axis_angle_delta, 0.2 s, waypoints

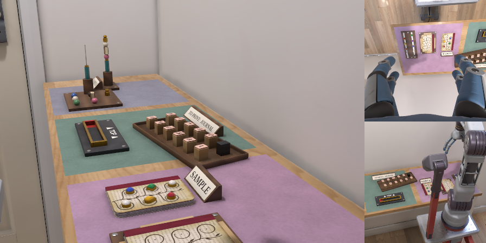R 620 -87 323, 0 0 -100, 3 100 0, 123, tips 18 -70 147, 18 70 147, -18 70 147, -18 -70 147. Camera 488 -463 288, 31 90 -30, 95 -33 -1

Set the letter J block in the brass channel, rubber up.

position: 1.3 2.2 0.0; rotation: 0.00 0.00 -1.00 7.5; gripper: 10.6; thumb: 0.0 1.0 0.0; index: 0.0 -1.0 0.0; middle: 0.0 -1.0 0.0; ring: 0.0 1.0 0.0
